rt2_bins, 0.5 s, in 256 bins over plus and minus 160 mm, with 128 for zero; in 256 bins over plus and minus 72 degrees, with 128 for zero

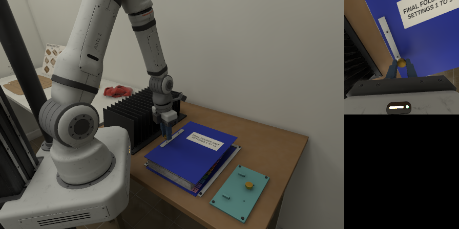R 312 222 101, 0 -1 -100, 47 -89 1, 23. Base. Camera 275 -510 609, 8 87 -49, 99 -14 -8

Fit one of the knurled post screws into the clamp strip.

0 125 133 125 129 128 131 255 128 128 128
